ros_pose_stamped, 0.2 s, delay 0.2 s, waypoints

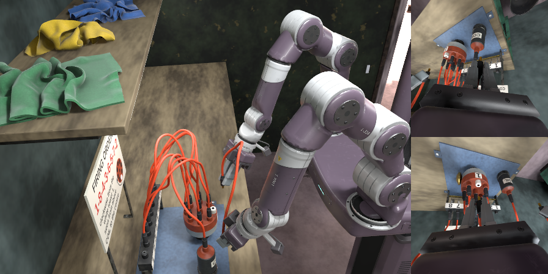R 417 -41 1056, 47 21 -86, -41 91 0, 13. L 438 190 1057, 43 -37 -83, 66 75 0, 14. Base. Camera 468 797 1831, 0 -81 -58, -100 4 -6
right_pose: {position: {x: 0.4171, y: -0.0405, z: 1.0563}, orientation: {x: -0.201, y: 0.942, z: 0.056, w: 0.263}}
right_gripper: {position: 0.0134}
left_pose: {position: {x: 0.4378, y: 0.1900, z: 1.0571}, orientation: {x: 0.336, y: 0.894, z: -0.103, w: 0.277}}
left_gripper: {position: 0.0136}
base: {forward: 0.0000, left: 0.0000, turn_left: 0.000}

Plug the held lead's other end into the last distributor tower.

right_pose: {position: {x: 0.4407, y: -0.0301, z: 1.0392}, orientation: {x: -0.207, y: 0.938, z: 0.058, w: 0.271}}
right_gripper: {position: 0.0003}
left_pose: {position: {x: 0.4434, y: 0.1970, z: 1.0548}, orientation: {x: 0.337, y: 0.894, z: -0.102, w: 0.277}}
left_gripper: {position: 0.0003}
